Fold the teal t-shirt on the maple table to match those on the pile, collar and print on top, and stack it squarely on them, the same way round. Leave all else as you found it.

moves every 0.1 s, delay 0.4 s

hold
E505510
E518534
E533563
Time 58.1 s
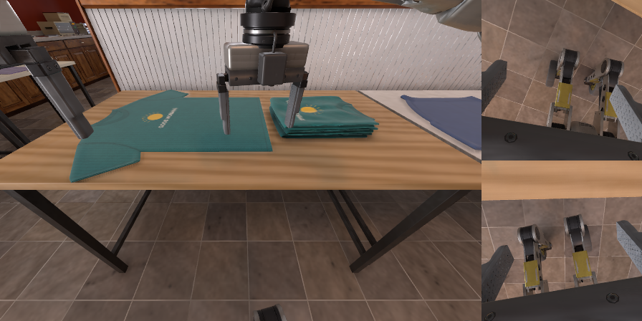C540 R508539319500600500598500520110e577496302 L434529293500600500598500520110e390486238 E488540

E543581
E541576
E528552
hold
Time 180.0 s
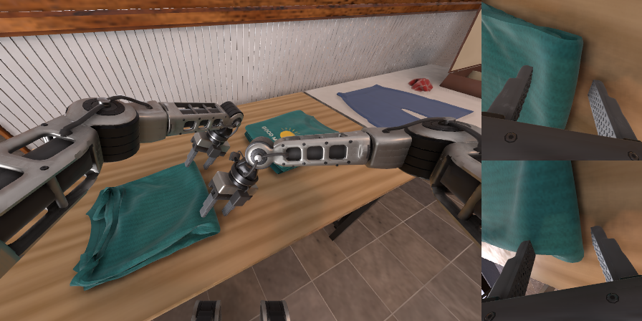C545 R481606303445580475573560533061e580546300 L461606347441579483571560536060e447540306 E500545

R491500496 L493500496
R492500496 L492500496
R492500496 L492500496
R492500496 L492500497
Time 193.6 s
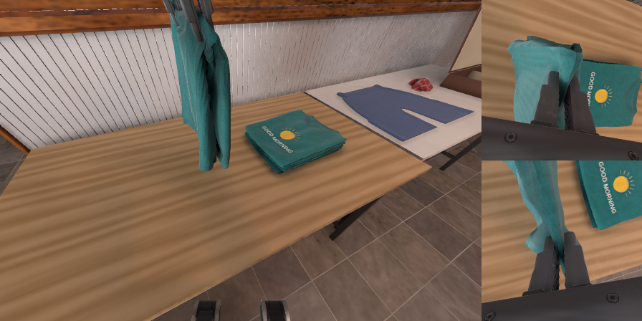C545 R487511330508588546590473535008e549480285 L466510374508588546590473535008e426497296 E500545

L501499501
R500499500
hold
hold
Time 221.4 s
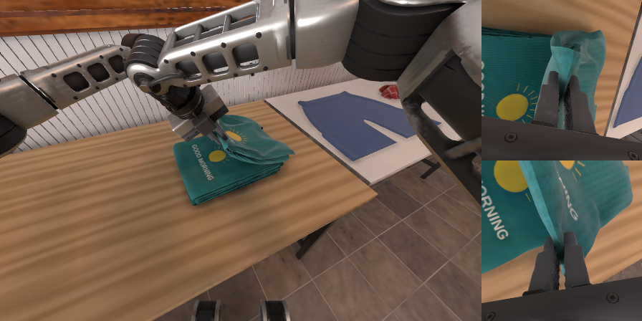C545 R488567335537587533581453534008e535504298 L468566379540581542579446530008e406532296 E500545

R489515494497500503500 L489515494497500502500
R489515494497500502500 L489515494497500503500
R489515494498500502500 L489515494497500503500
R489515494498500502500 L489515495497500502500
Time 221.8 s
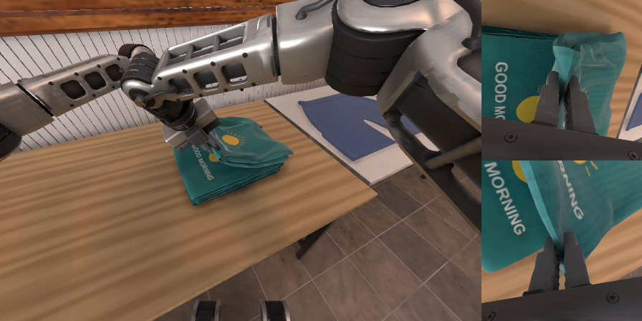C545 R483573332534589530583456536008e532508298 L462573377537585538580450532008e404534294 E500545

R490515495498500502500 L490515495497500502500
R490516494498499502500 L490516495497500502500
R490516495498500502500 L490516495497500502500
R490516495497500502500 L490516495497500502500
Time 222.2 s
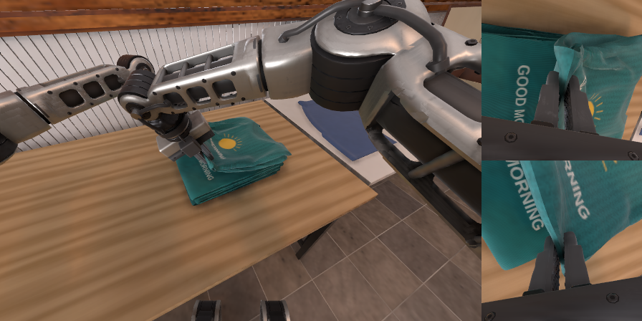C545 R478580330530591527584461537008e529512298 L457580374534588534582455535008e402536293 E500545

R490516495 L490516495497501501500
R492515495498500501500 L491515495497501501500
R493513496498500501500 L492513496498500502500
R494510497498500502500 L494510497498500502500
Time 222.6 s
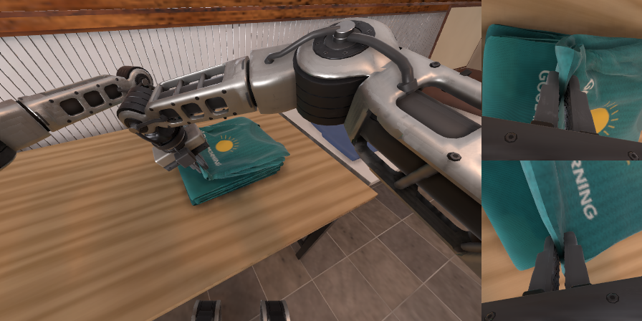C545 R474586328528593524585464538008e526517298 L453586372532590531583458536008e401538292 E500545

R496507497 L496507498
R497504498 L498505499
hold
hold
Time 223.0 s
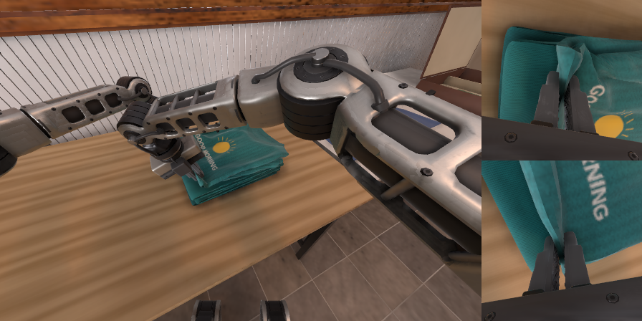C545 R470593326527594521586467539008e522522297 L449593370531591527584461537008e400540291 E500545

hold
hold
hold
hold
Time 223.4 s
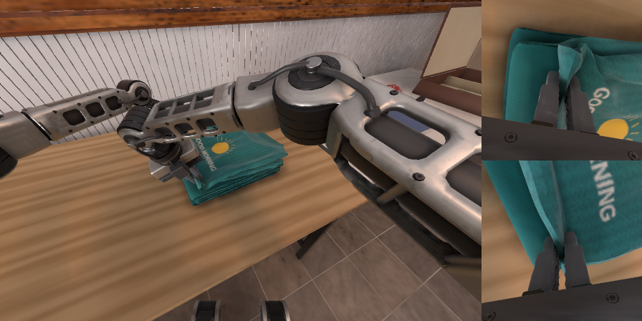C545 R469595325526594520586468539008e521523297 L448595369530592526585462537008e399541291 E500545

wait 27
L499502500
hold
hold
hold
hold
hold
hold
hold
hold
R498502499499500501500 L497503499
R497502499498500503500 L496503499499500500500
R496502499497500504500 L496503499499500499500
R496502498497500503500 L495504499
R495502498497500503500 L495504498500500500500
R495503498497500504500 L495503498499500499500
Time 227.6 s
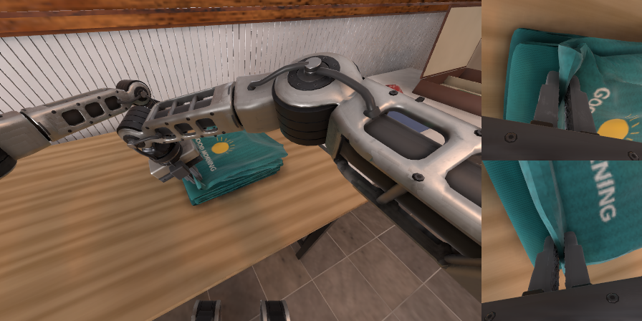C545 R468595325525595520586468540008e521523297 L448595369530592526585462537008e399541291 E500545

R496503498497500504500 L495504498
R496503498497500503500 L495504498499500500500
L496503499
hold
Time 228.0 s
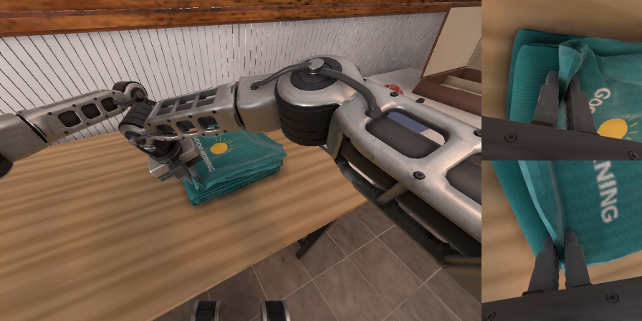C545 R467595325522596517588473540008e522524298 L446595369532591526584460537008e398541290 E500545

hold
hold
hold
hold
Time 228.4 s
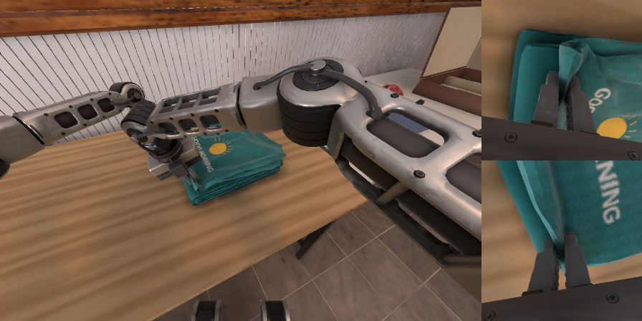C545 R466596324519597515588476541008e523524298 L445595368534591525583459537008e397542289 E500545

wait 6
R498499499 L498500499
R498496499499500501526 L497496499499500501526
R498497499 L497496500
R499498500 L499497500
R500498501500500501500 L500497500500500501500
R501497501500500502500 L500497500
R500498500 L500498500499500501500
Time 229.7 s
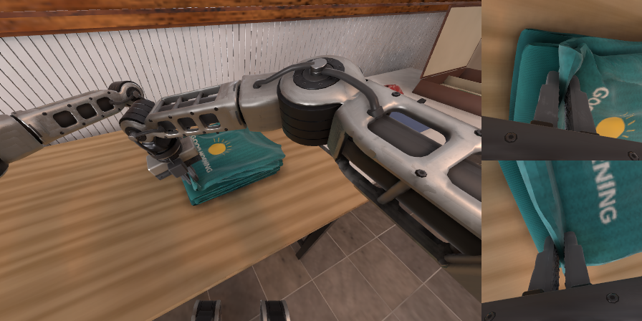C545 R466595324519597514588477541010e523524298 L445595368534591525583459537008e397541289 E500545

R499498500 L500498500499500501500
R497499499499500501500 L498498499499500502500
R496499499498500503500 L495499498499500503500
R494500498497500504500 L492499496498500504500
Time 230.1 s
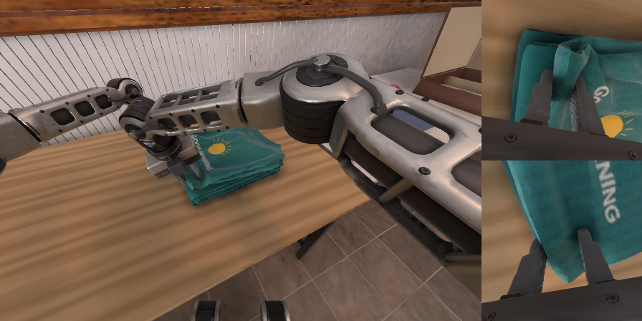C545 R466594324517598514589479541034e524523298 L445593368533591525584460537034e397541289 E500545

R492499497497500505500 L489499495497499505500
R490498496497500506500 L487498494497499505500
R490498496496500507500 L487498494496500506506
R489497494496499507500 L487496494496500506500
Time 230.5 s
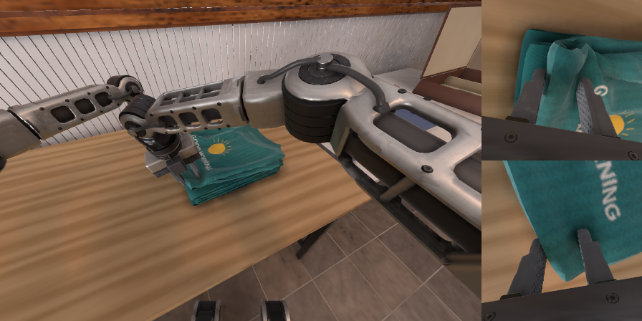C545 R465593324515598512589481541034e524523299 L444593368530592523585463538034e397540289 E500545

R489496493496499507506 L487495494497500506500
R488494491496500507500 L486493492497500506500
R488492491497500507500 L487490492497500505520
R488489490497500506500 L488488493497500505500
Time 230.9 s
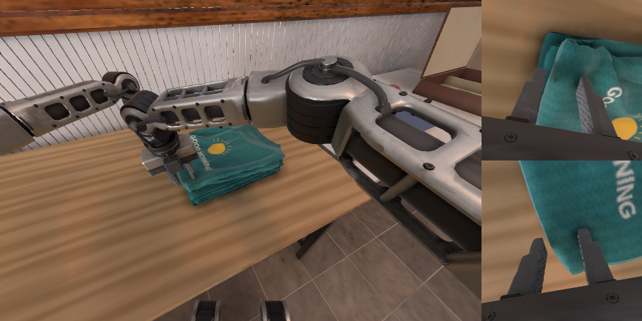C545 R461592322506600507590491542034e526524299 L438592365523596519587472540040e397538289 E500545

R489486490497500506520 L488488493497500505500
R493486491498500504500 L489487493498500505500
R497486493499500502500 L490488492498500504500
R499486492 L491487492498500503500
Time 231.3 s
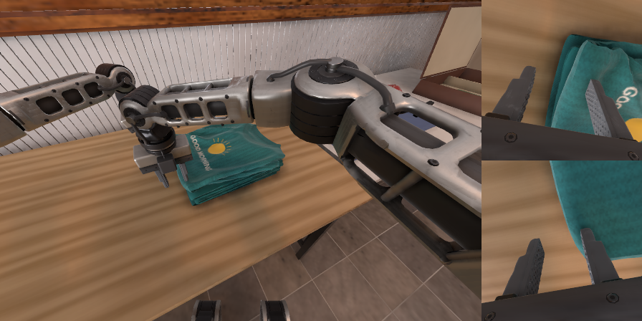C545 R455590318496600502590503543040e527525300 L433588362514598515589481541060e396535288 E500545

R502486491 L492487491498500503500
R504485491 L493486491499499503500
R505485489 L493486491499499503500e496489496
R506485487 L494486491498500503500
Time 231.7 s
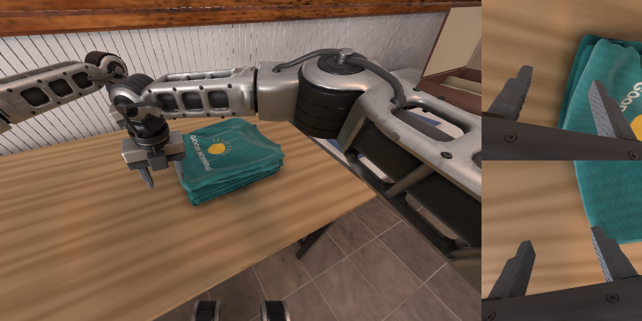C545 R452584315490599499590510543060e528522300 L428583359507599511590488542060e394532287 E500545

R507485487 L495485491498500503500
R508486488 L496486491499500503500
R508488488 L496488492499500503500
R507490490 L498491493
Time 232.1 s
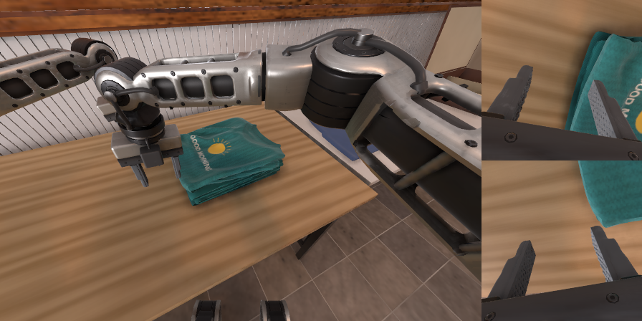C545 R453577310490599499590510543060e531518300 L425577355503600509590493543060e392528285 E500545

R505492493 L499493495499500501500
R503496496 L499496498499500501500
hold
hold
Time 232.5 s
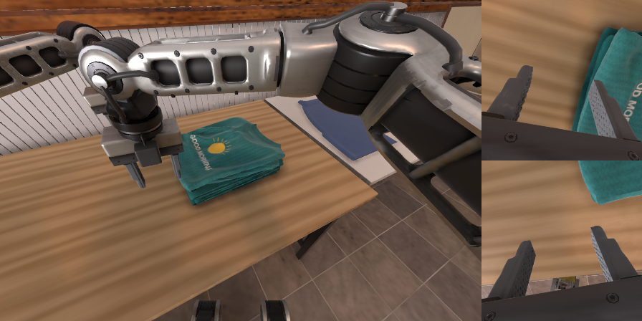C545 R457571305490599499590510543060e535514301 L423571351498600507590498543060e391525284 E500545

hold
R505497500500500500540 L499499497500501500540
R510494500501500500540 L499497493500501500540
R516490500501500500535 L498495490500502500535
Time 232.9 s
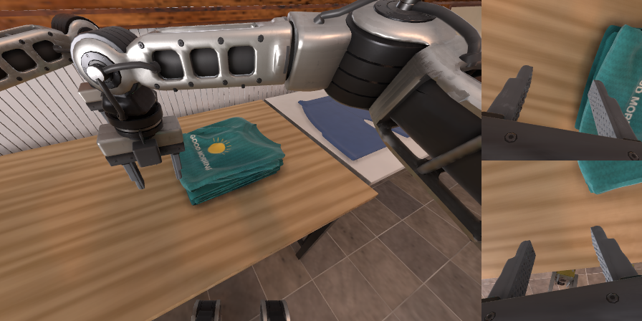C545 R458569303490599499590510543060e536512301 L422569350497600506590500543060e391524283 E500545

R521487500501500499500 L497494487500503500500
R525485501502500498500 L496493485499503500500
R527484501502500498500 L496492484499503500500
R528483502502500498500 L496492483499503500500
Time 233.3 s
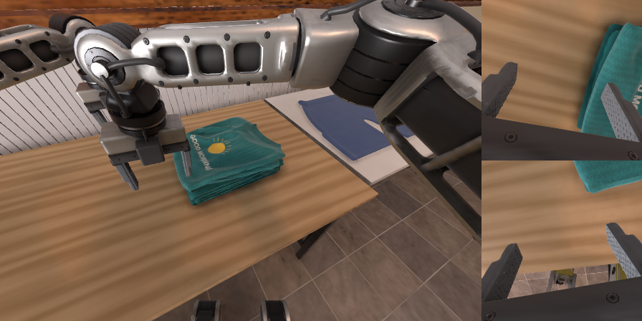C545 R460567303490599499590510543101e538511301 L422568349497600506591500542101e390524282 E500545

R529484502502500498500 L496493483499503499500
R529485503502500498500 L496493483499504499500
R529485504e525488496 L496492483499504500500
R528486504501500498500e524488495 L496492483499503500500
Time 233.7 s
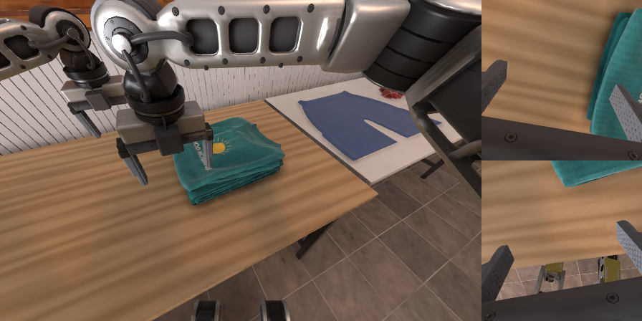C545 R471561303491600502590507543110e548507301 L420565343497600506593500538110e386523278 E500545

R528487505502500498500e524493495 L496493482499503500500
R528487505502500498500 L495493482499503500500
R528487506502501499500 L496492483499503500500
R529488507502501500500 L496492483499504500500
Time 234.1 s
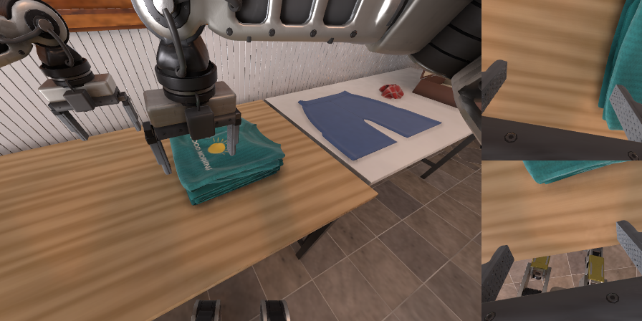C545 R483555304494600505590504543110e559503300 L419562335498600505595500533110e382523273 E500545

R529489508502500500500 L496493483499504500500
R528489508502500500500 L496493483499503500500
R528489509502500501500 L496492483499503499500
R529490509502500501500 L495492483499503499500
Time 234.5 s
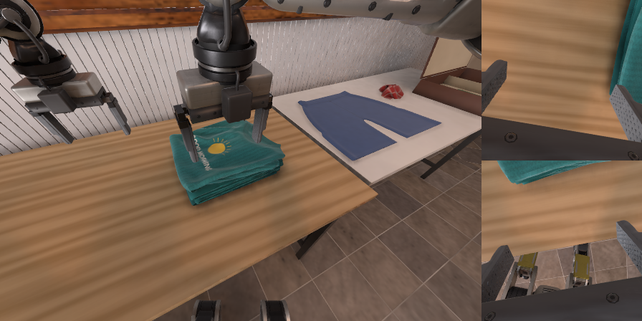C545 R495549307496600508590501543110e570501298 L417559327498600504596500528110e379523267 E500545

R529490509502500500500 L496492483499504500500
R529490510502500500500e524500488 L496492483499504500500
R529490510502500501500e524501487 L495492483499503500500
R529491511502500501500e523503487 L496493483499503500500
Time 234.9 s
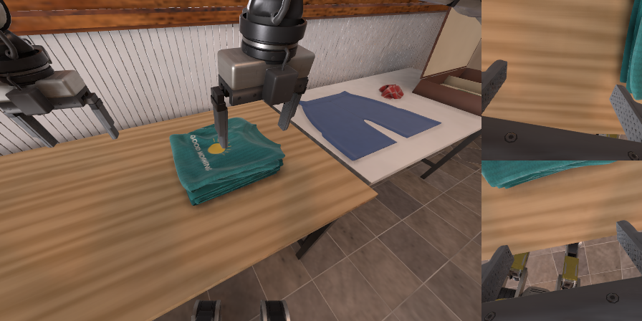C545 R508544310494599511590500543110e582501294 L415556320499600503597500523110e376523262 E500545

R530492512502500501500 L496493483499503500500
R530492512 L496492483499503500500
R529492512502500500500 L496492483499504500500
R527493512502500500500 L496493485499503500500
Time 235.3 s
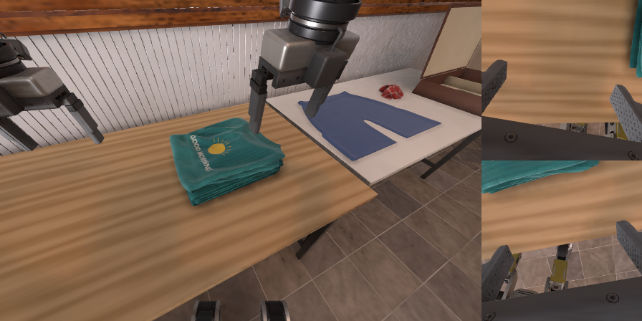C545 R521540314493599514590500543110e592502289 L413552313500600502598500518110e374523257 E500545

R524495511502500501500 L497494486499503500500
R519496509 L497495489
R513497506 L498497492500502499500
R506499503
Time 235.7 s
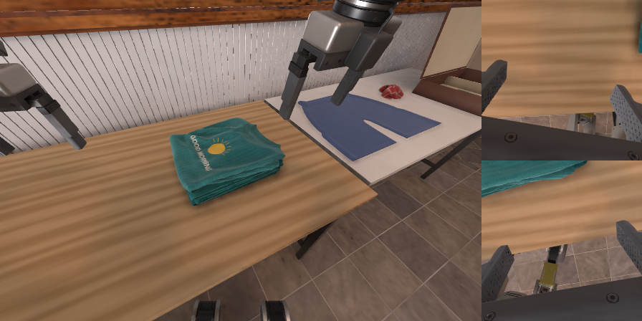C545 R533536319492598516590500543110e601505284 L411549305500600501599500513110e372524252 E500545

R502500501 L499500499499500500500
L500500500
hold
hold
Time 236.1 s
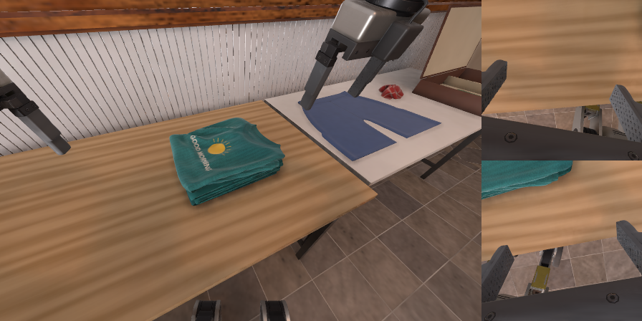C545 R542534323491598518590501543110e606507280 L410547300500600501600500509110e372524248 E500545

hold
hold
hold
hold
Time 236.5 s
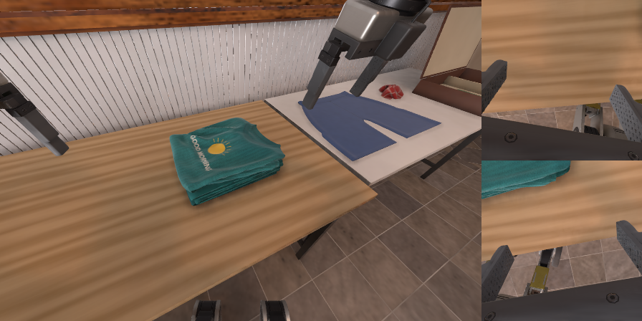C545 R543534323491598518590500543110e606507280 L410547300500600500600500509110e372524248 E500545

hold
hold
hold
hold
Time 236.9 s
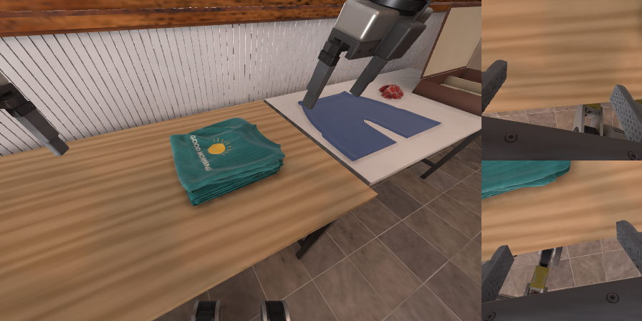C545 R543534323491598518590500543110e606507280 L410547300500600500600500509110e372524248 E500545

hold
hold
